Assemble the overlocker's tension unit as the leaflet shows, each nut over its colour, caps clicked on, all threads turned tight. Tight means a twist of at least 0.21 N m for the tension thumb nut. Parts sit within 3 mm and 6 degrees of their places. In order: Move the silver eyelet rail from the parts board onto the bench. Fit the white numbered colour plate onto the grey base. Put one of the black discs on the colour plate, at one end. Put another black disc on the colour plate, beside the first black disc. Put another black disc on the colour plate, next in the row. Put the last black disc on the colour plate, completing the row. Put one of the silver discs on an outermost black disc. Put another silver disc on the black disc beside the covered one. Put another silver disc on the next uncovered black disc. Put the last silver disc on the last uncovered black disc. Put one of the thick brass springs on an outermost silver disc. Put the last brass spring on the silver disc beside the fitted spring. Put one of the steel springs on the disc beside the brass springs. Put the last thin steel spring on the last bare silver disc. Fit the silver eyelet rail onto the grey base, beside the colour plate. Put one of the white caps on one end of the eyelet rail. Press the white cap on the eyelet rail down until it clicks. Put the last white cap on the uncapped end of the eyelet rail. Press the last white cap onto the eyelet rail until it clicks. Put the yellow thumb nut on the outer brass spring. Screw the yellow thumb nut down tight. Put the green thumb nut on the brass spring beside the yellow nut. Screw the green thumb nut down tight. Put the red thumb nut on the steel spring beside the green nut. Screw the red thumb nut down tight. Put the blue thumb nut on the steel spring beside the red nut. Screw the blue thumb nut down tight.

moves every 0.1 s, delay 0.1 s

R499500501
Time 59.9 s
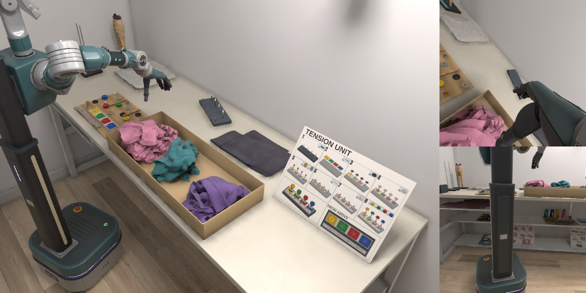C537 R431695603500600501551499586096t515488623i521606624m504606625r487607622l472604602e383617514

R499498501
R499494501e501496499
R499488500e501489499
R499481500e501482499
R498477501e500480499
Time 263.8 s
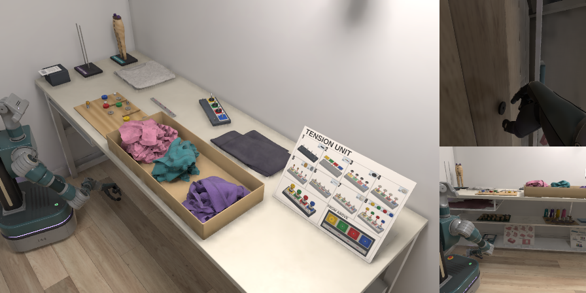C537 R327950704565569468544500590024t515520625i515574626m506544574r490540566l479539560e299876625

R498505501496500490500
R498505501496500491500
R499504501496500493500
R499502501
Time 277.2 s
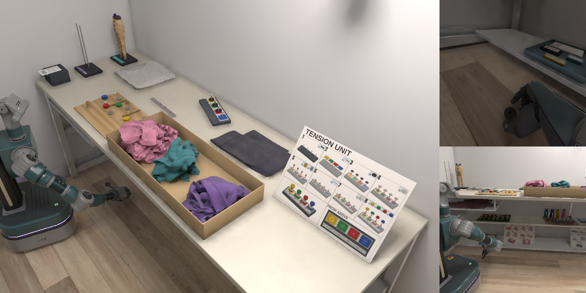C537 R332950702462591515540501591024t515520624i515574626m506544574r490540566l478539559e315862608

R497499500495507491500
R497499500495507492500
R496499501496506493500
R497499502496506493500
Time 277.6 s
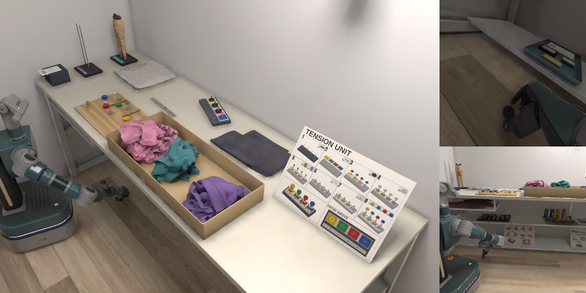C537 R331949702475596512548502587024t515520624i515574626m506544574r490540566l478539559e319857608

R498500501495507492500
R499500501493509489500
R498500501492510487500
R498500501491511486500
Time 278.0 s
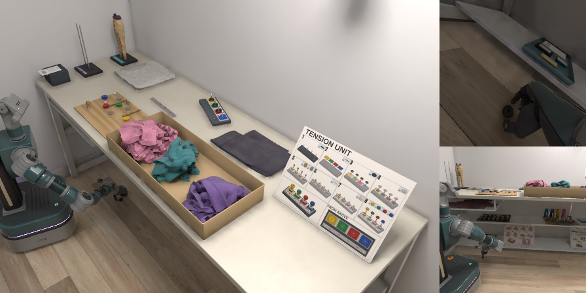C537 R331950702489599506559502581024t515520624i515574626m506544574r490540566l478539559e311866605

R499500501493509488500
R500500501496505493500
hold
hold
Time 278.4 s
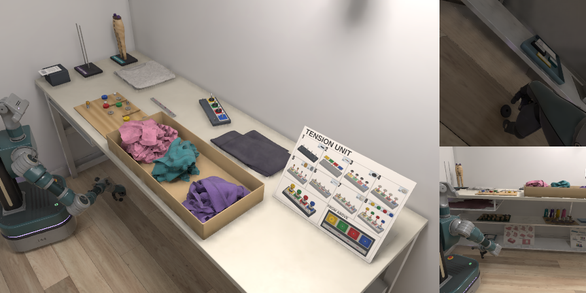C537 R331950703500600500566500575024t515520624i515574626m506544574r490540566l478539559e307870607

hold
Rt500499500i499501500
Rt500493501i499509501
Rt500482502i499520501
Rt500474500i500526499
Rt501475498i501522497
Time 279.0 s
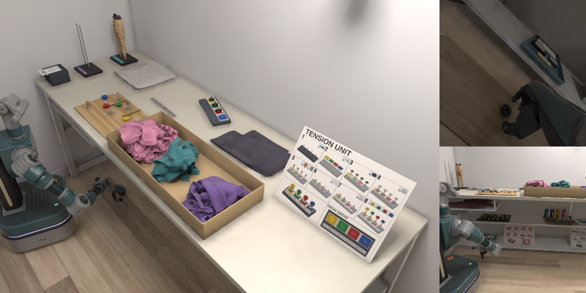C537 R331950702500600500565500576043t514508626i514588627m506544574r490540566l478539559e307870607

hold
hold
hold
hold
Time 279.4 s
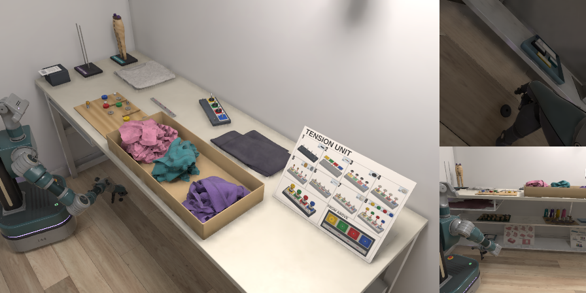C537 R331950703500600500565500576071t516489623i515605624m506544574r490540566l478539559e307870607

Rt500504501i500495501
Rt500511502i500488502
Rt500515501i500484498
Rt500514497i500487494
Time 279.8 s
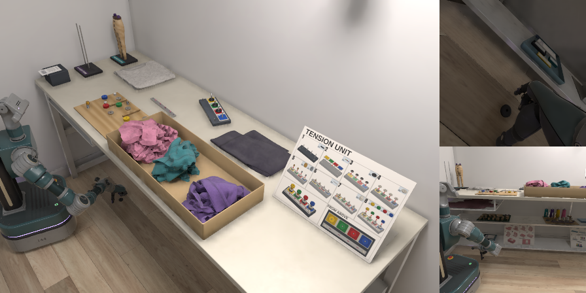C537 R331950703500600500565500576060t516495624i515596625m506544574r490540566l478539559e307870607

Rt499510492i500489487
Rt500510486i501489485
Rt500510485i501489489
Rt501511490i501491495
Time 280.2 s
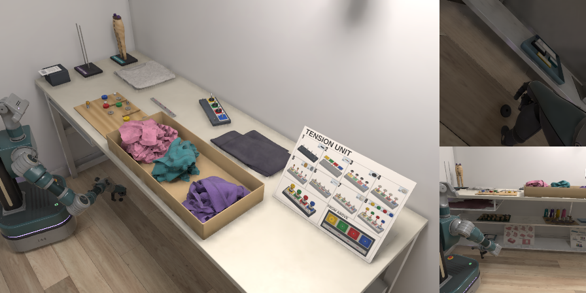C537 R331950703500600500565500576035t516511614i516578610m506544574r490540566l478539559e307870607

Rt500505495i500498499
Rt500503498i500498500
Rt500502499
Ri500496499m500500498r500501499l501500499
Rt501502500i500499500m499500500r500501500l501500500
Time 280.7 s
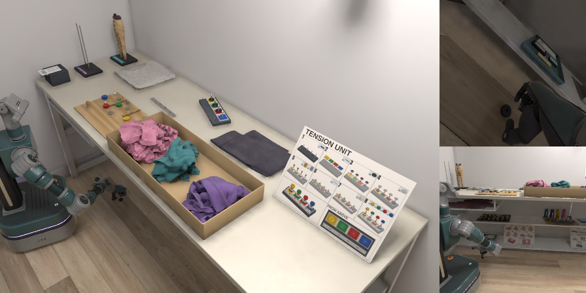C537 R331950703500600500565500576024t516520606i517572608m506544574r490540566l478539559e307870607

Rt500501500i500498499
Rt500499500i500501500m500500501r500500501
R500502500500502500500t500501500
R501505501500504500500
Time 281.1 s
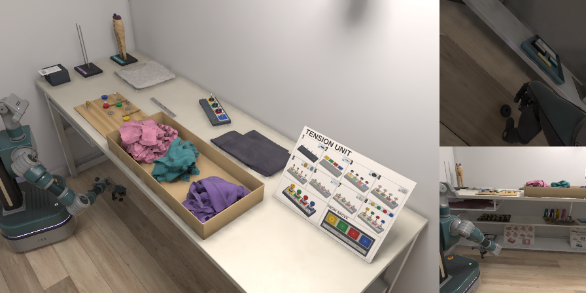C537 R331950702500600500566500575022t516520606i517571607m506544574r490540566l479539559e307870607

R501508501500505499500
R501508502500505499500
R501508501500505500500
R501507501500505500500
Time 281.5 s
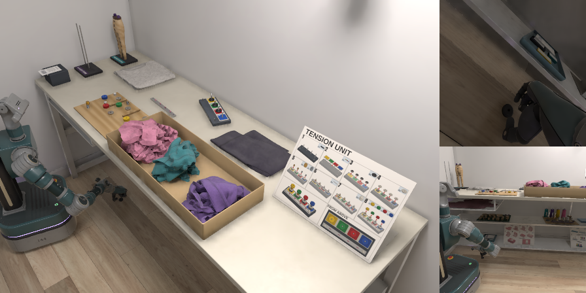C537 R332953703500600500571500570021t516522606i517572607m506544574r490540566l479539559e304873609

R501505501
hold
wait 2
R500501500
R500502500
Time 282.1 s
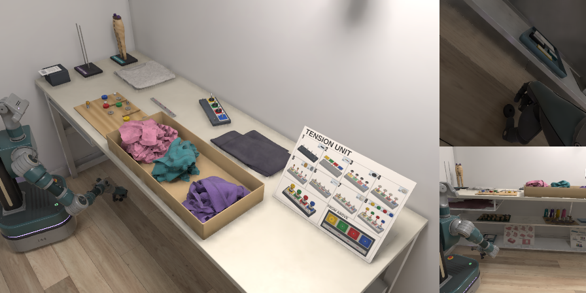C537 R332955703500600500573500568021t516522606i517572607m506544574r490540566l479539559e303874610

R500504500
R500505500
R500506500
R500506500
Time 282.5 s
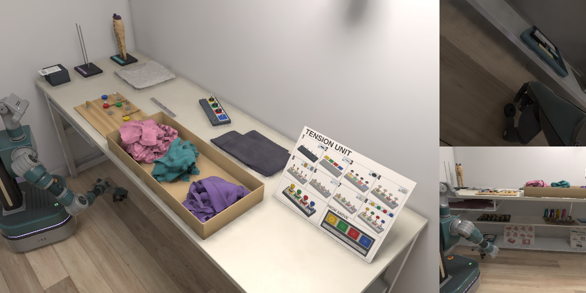C537 R332957703500600500573500568021t516522606i517572607m506544574r490540566l479539559e302874611

R500506500
R499505500
R499505500
R500499500
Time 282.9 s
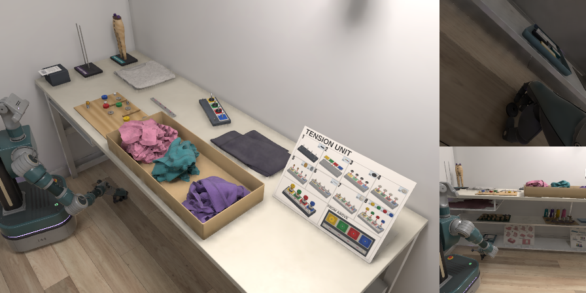C537 R332959703500600500573500568021t516522606i517571607m506544574r490540566l479539559e301875612

hold
Ri500501501
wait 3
R499500500t501504500i500496500
Rt500502500i500498500
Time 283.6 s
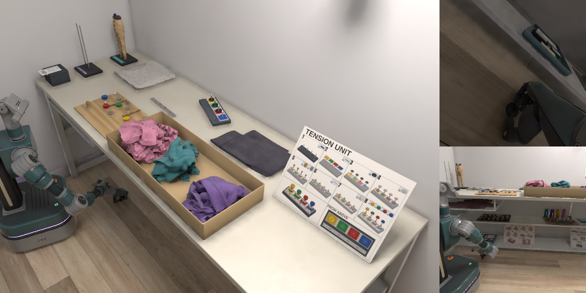C537 R332958703500600500573500568021t516522606i517572608m506544574r490540566l479539559e302875611

R499501500t501505498i501495498m500500497r500500498l500500498
Rt500508497i501492497r500500497
Rt501509497m500500497l500500497
Ri501493498m500500497r500500497
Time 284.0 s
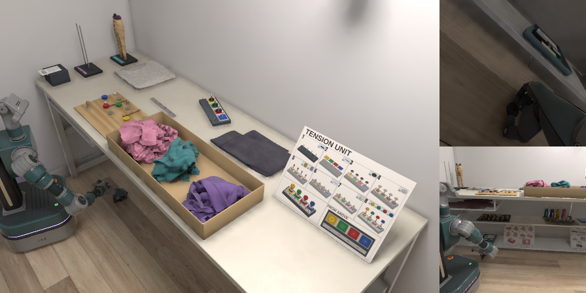C537 R332959703500600500573500568015t517526605i517568606m506544572r491540564l479540558e301875612

Rt501508498i501492498m500500497r500500497l501500498
Rm500500497l501501498
Rt500509497i501491497m500500497r499500497l500501498
Rm500500497l500500498
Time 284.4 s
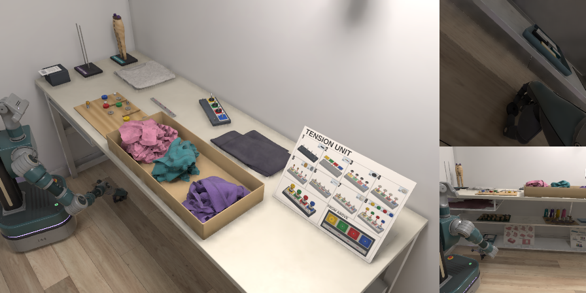C537 R332958704500600500573500568014t517527606i517568607m506544568r491540561l479540555e301875612

Rm500500497r500500497l500500498
hold
Rm500501497r500501498l500501498
R500499499
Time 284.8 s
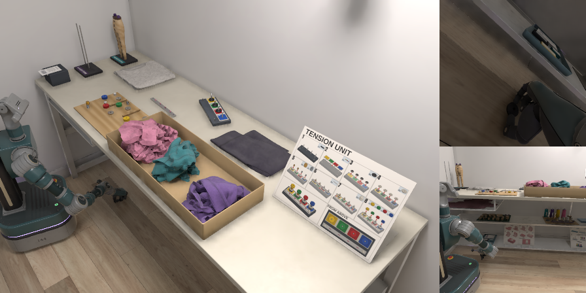C537 R332958703500600500573500568014t517527606i517568607m506544564r490540558l479541552e301875612

R500496499
R500493500r500501499l500501499
R500490501
R500490501
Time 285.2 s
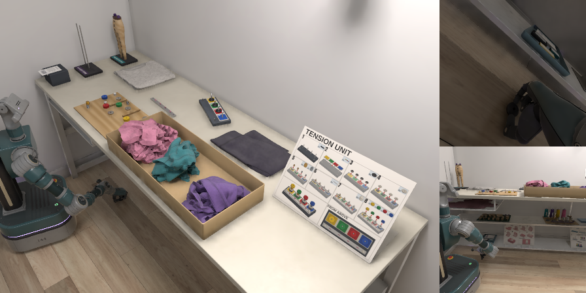C537 R332956703500600500573500568015t517527606i517568607m506545563r490541556l478542551e302874610

R500490501r499502499
R500492500
R501495500
R500498500
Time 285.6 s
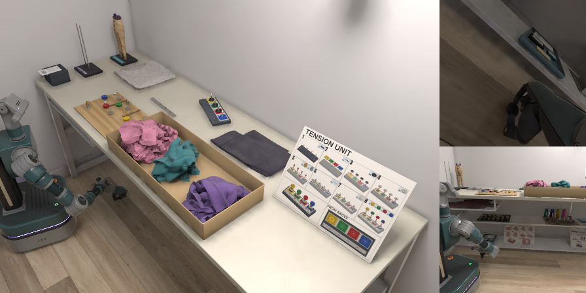C537 R332953703500600500573500568015t517527606i517568607m506545563r490543556l478542551e303874609

hold
hold
R501492497500501500500
R501483493500503500500
R502475490500504500500
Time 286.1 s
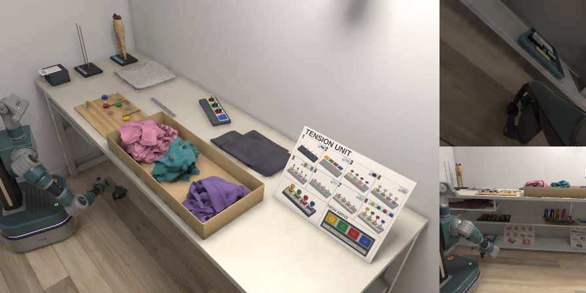C537 R332951703500600500574500568015t517527606i517568607m506545563r490543556l478542551e303873607

R501471489500504500500
R502469489500504500500e509490484
R502470489499504500500
R502473490499504500500
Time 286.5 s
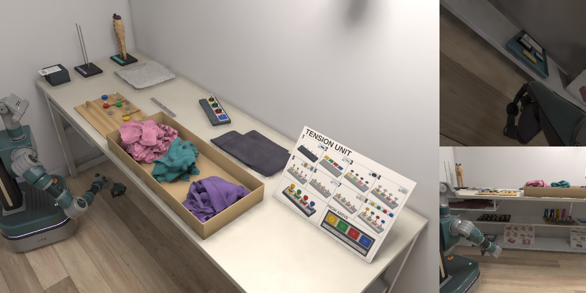C537 R333939698500600501578500563015t517527606i517568607m506545563r490543556l478542551e306870600

R501478492500503500500
R501487495500502500500
hold
hold
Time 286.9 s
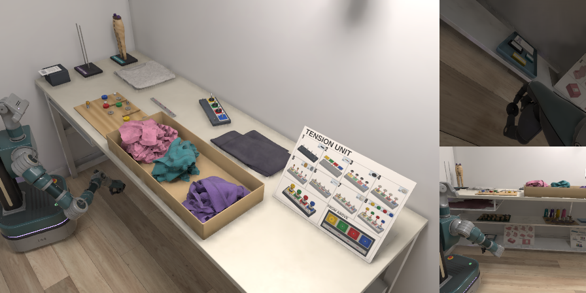C537 R333932695500600500580500560015t517527606i517568607m506545563r490543556l478542551e307868598

hold
hold
R499500499
R498500497500502500500
R497499494500504500500e491506496
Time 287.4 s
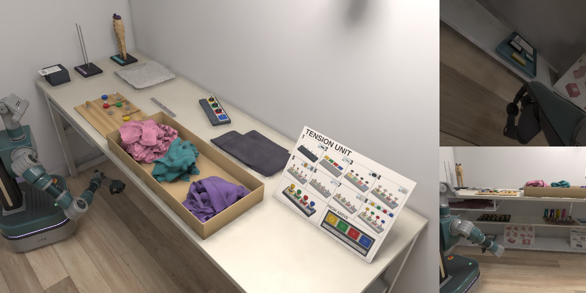C537 R333932695500600500581500559015t517527606i517568607m506545563r490543556l478542551e307868597

R496499491500506500500e486510494
R495499488500507500500e482512492
R496499484500509499500e479513490
R497498479499510499500e475514487
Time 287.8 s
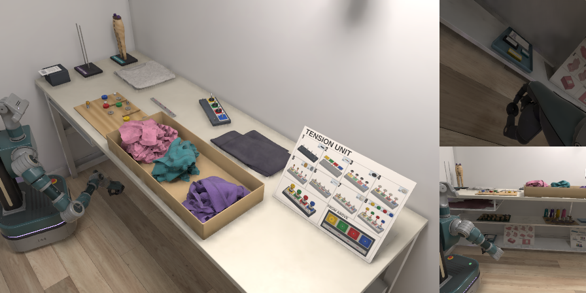C537 R332932690500600500586500551015t517527606i517568607m506545563r490543556l478542551e300873594

R498498473499512500500e472514485
R500497467500514500500e469513481
R501497460500515500500e465511478
R503497453500516500500e462509475
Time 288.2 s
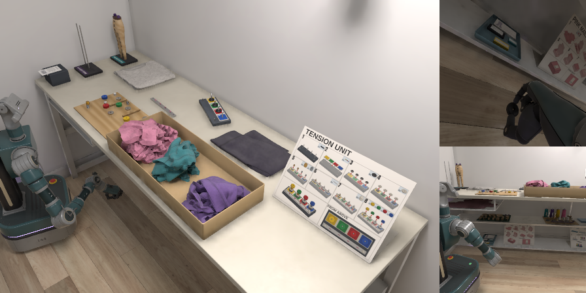C537 R332931677500600501594500534015t517527606i517568607m506545563r490543556l478542551e287878586

R504496445499517500500e461505472
R504494439499518499500e460500469
R504491434499518499500e460495467
R503489430500517500500e461491466
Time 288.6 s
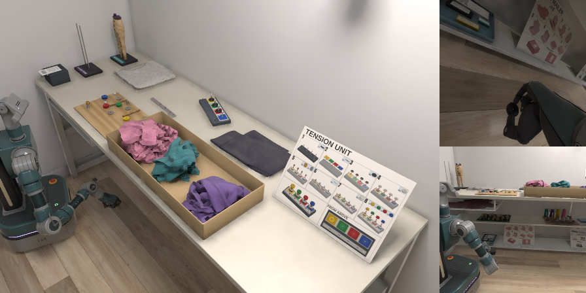C537 R333928652500600501600500510015t517527606i517568607m506545563r490543556l478542551e271878574

R503486428499516500500e463486465
R501483430499514500500e466482466
R500479433499512499500e470478467
R499477438499511500500e474476468
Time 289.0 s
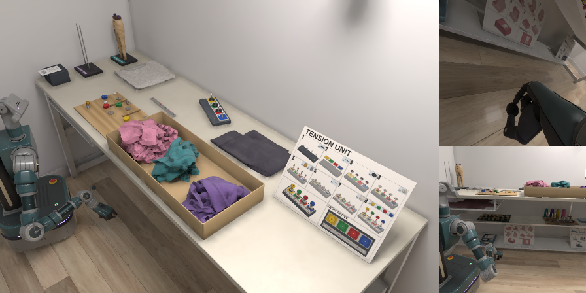C537 R334922623500600501599500489015t517527606i517568607m506545563r490543556l478542551e257871559

R498475444499509500500e478473471
R498475450500507500500e481472473
R498475456500506500500
R498475462499505500500
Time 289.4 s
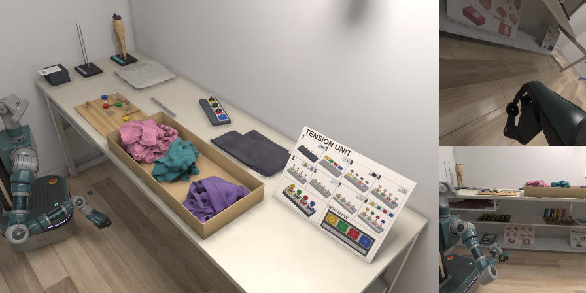C537 R333912602500600501598500478015t517527606i517568607m506545563r490543556l478542551e249860548

R498476468499504500500
R498478473e490477485
R498481478499502500500e492479487
R498483483e494482490
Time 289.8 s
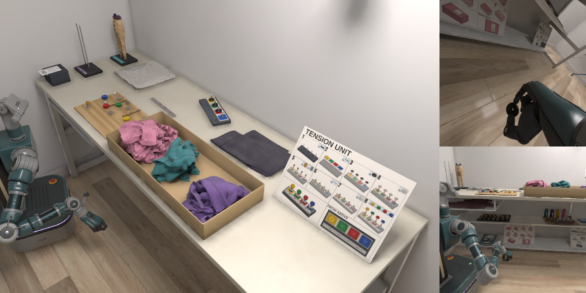C537 R332903590500600500597500474015t517527606i517568607m506545563r490543556l478542551e244850542

R499486486e495486493
R499489490500501500500e496489494
R499492493
R500495496
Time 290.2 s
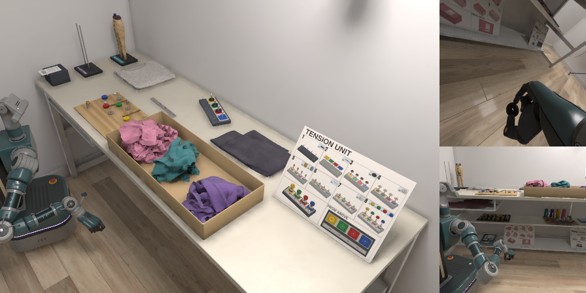C537 R332898585500600500596500473015t517527606i517568607m506545563r490543556l478542551e242846539

hold
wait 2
R500499500
R500497500
R500493500e500493499
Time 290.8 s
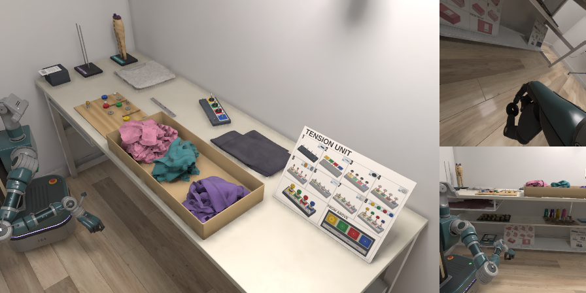C537 R332897585500600500596500473015t517527606i517568607m506545563r490543556l478542551e242845539

R499490501e500488500
R499487501e500485500
R500484500e500483500
R500480500e500480500
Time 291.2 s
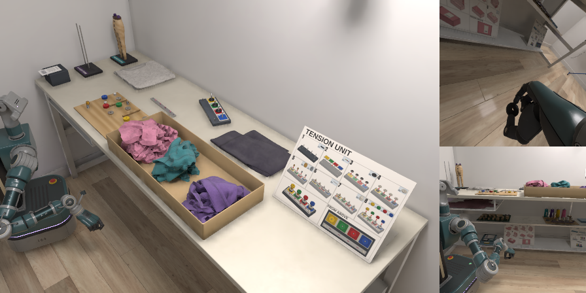C537 R332893585500600500596500473015t517527606i517568607m506545563r490543556l478542551e242840539

R500477500e500478500
R500475500e500478500
R500473500e500478500
R500474501e500478500
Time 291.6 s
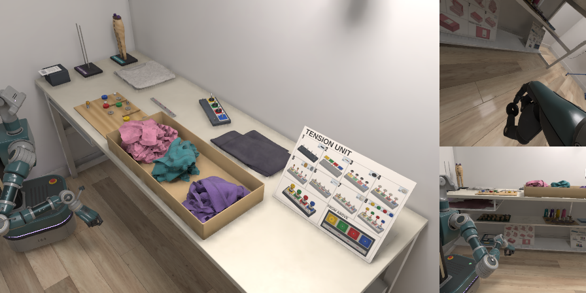C537 R332883584500600500596500473015t517527606i517568607m506545563r490543556l478542551e242831539

R499477501e500478500
R500479501e500478500
R500478500e500478500
R500478500e500478500
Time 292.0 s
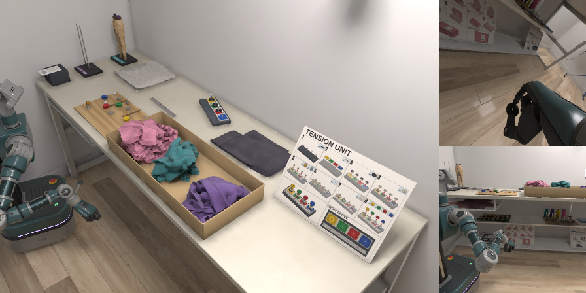C537 R332874585500600500596500473015t517527606i517568607m506545563r490543556l478542551e243822539

R499478500e499479500
R500479501e500479500
R500480501e500479500
R500480501e500479500
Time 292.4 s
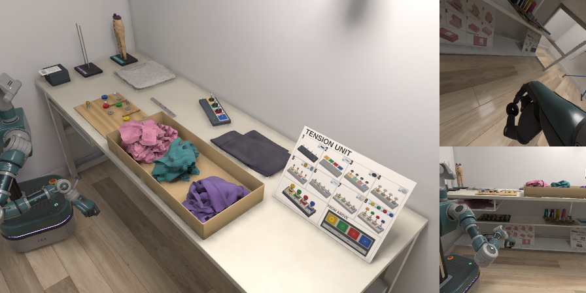C537 R332865585500600500596500473015t517527606i517568607m506545563r490543556l478542551e243813539

R500478500e499479500
R500478500e499479500
R500478500e499479500
R499479501e499479500
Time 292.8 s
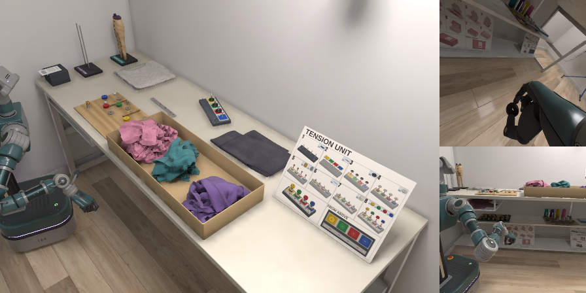C537 R332856585500600500596500473015t517527606i517568607m506545563r490543556l478542551e243804539

R499479501e500479500
R500479501e500479500
R500479500e500478500
R500479500e499478500
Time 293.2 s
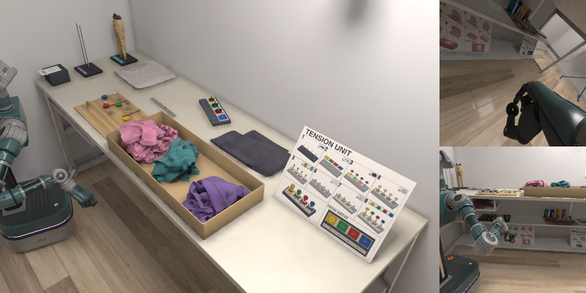C537 R332847585500600500596500473015t517527606i517568607m506545563r490543556l478542551e243796539

R500479500e499479500
R500479501e500479500
R500479501e500479500
R500477501e500478500
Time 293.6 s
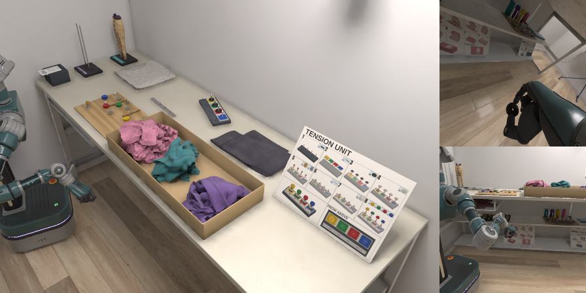C537 R332839585500600500596500473015t517527606i517568607m506545563r490543556l478542551e243787539

R500477500e499478500
R500477500e499478500
R499479501e499478500
R499478501e500478500
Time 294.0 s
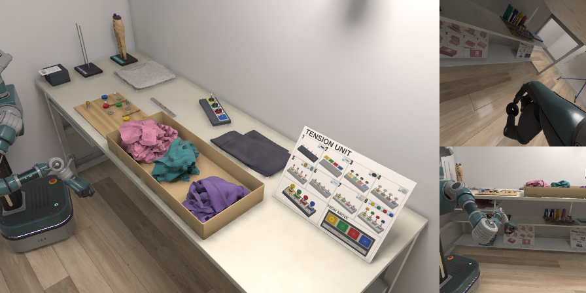C537 R332830584500600500596500473015t517527606i517568607m506545563r490543556l478542551e242778539

R500479501e500479500
R500479500e500479500
R500479500e499479500
R500479501e499479500
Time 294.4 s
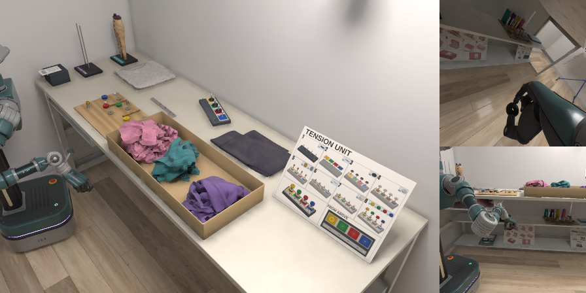C537 R332821584500600500596500473015t517527606i517568607m506545563r490543556l478542551e242769539

R500478501e500478500
R500478501e500478500
R499477501e499478500
R499477501e499478500
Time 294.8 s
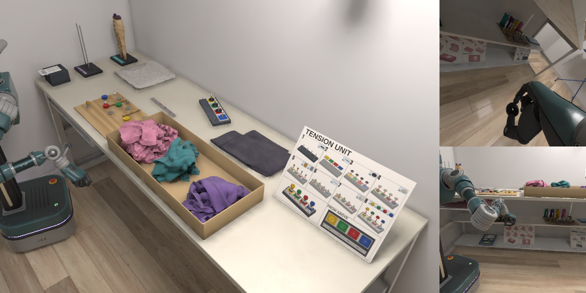C537 R332812585500600500596500473015t517527606i517568607m506545563r490543556l478542551e243760539

R500478500e499478500
R500479500e500478500
R500480501e500479500
R500482501e500479500
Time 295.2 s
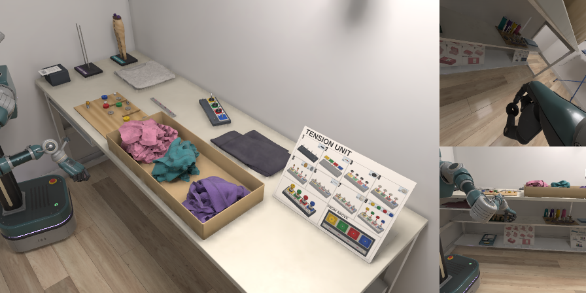C537 R332803584500600500596500473015t517527606i517568607m506545563r490543556l478542551e242752539

R500485501e499481501
R500489500e499486501
R499493500e499492501
R499496501
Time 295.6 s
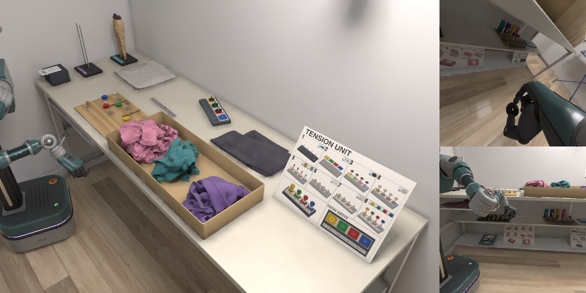C537 R332798584500600500596500473015t517527606i517568607m506545563r490543556l478542551e242746539

hold
hold
hold
hold
R500497500
